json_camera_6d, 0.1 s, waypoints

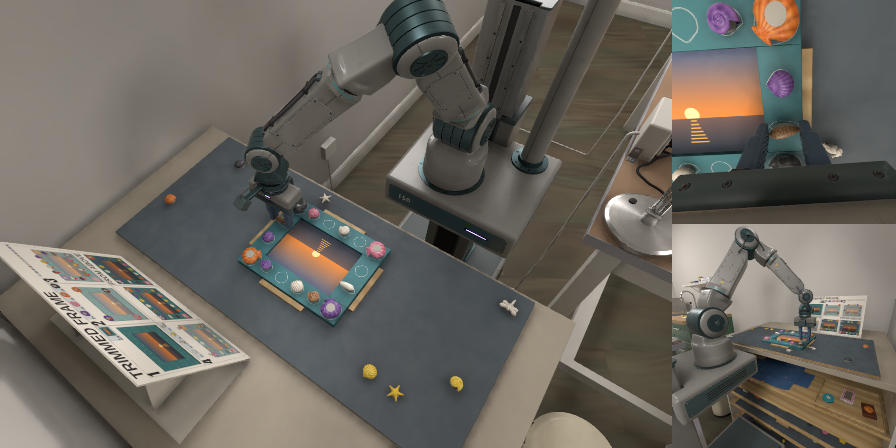R -128 -13 1014, 4 58 81, -83 -44 35, 35. Base. Camera 864, -4 -58 -82
{"arm": {"position": [-0.128, -0.013, 1.014], "rotation": [-0.563, 0.684, -0.464, -0.826, -0.441, 0.351], "gripper": 0.035}, "base": [0.000, 0.000, 0.000]}

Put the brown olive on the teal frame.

{"arm": {"position": [-0.128, -0.009, 1.022], "rotation": [-0.563, 0.683, -0.466, -0.826, -0.441, 0.350], "gripper": 0.045}, "base": [0.000, 0.000, 0.000]}
